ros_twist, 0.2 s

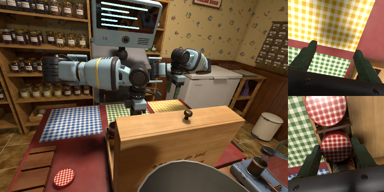R 520 -10 98, 0 0 -100, 100 0 0, 56. L 374 246 143, 0 -1 -100, 100 1 0, 70. Base. Camera 978 -168 468, -83 34 -45, 32 94 11

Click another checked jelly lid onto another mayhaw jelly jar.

right_twist: {linear: {x: 0.001, y: -0.001, z: 0.021}, angular: {x: 0.00, y: 0.00, z: 0.00}}
right_gripper: {position: 0.047}
left_twist: {linear: {x: 0.000, y: 0.000, z: 0.000}, angular: {x: 0.00, y: 0.00, z: 0.00}}
left_gripper: {position: 0.070}
cmd_vel: {linear: {x: 0.000, y: 0.000}, angular: {z: 0.00}}
